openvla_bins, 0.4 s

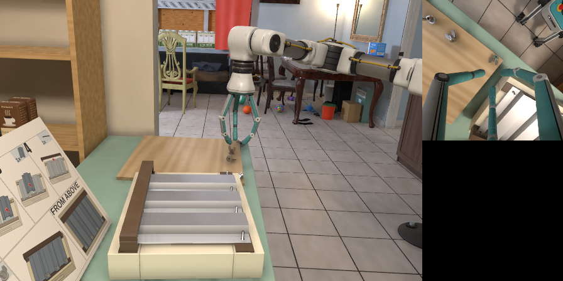R 77 -3 1077, -6 95 31, 9 31 -95, 35, tips 0 -24 200, 21 12 199, -21 12 200. Base. Camera 483, 4 -95 -32

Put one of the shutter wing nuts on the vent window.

128 129 211 125 198 149 52 128 128 128 128 128 128 128 128 128 128 128 128
